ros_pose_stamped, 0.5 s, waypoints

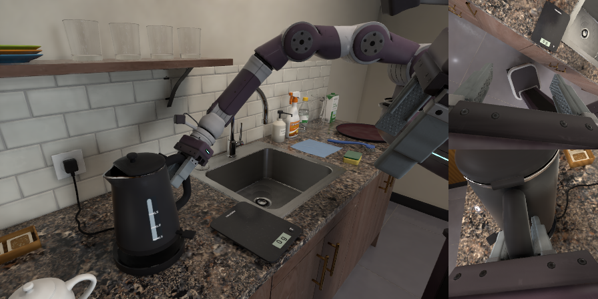R 693 -67 175, 54 56 -63, 72 -70 -1, 28. L 346 211 386, 27 -31 -91, -44 -88 17, 94. Camera 542 503 489, 2 -93 -37, -100 -3 0
right_pose: {position: {x: 0.6929, y: -0.0671, z: 0.1755}, orientation: {x: -0.833, y: -0.350, z: -0.393, w: 0.170}}
right_gripper: {position: 0.0281}
left_pose: {position: {x: 0.3460, y: 0.2105, z: 0.3861}, orientation: {x: 0.956, y: -0.206, z: 0.167, w: 0.127}}
left_gripper: {position: 0.0940}

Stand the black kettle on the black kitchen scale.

right_pose: {position: {x: 0.5127, y: -0.1284, z: 0.1912}, orientation: {x: -0.824, y: -0.346, z: -0.412, w: 0.179}}
right_gripper: {position: 0.0000}
left_pose: {position: {x: 0.3453, y: 0.2102, z: 0.3862}, orientation: {x: 0.956, y: -0.206, z: 0.168, w: 0.127}}
